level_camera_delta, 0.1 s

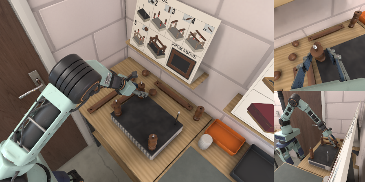R 18 797 632, 54 75 38, 58 0 -82, 62. Base. Camera 924, 0 79 62, 100 1 0

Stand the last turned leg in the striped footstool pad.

R494485495 B500500500
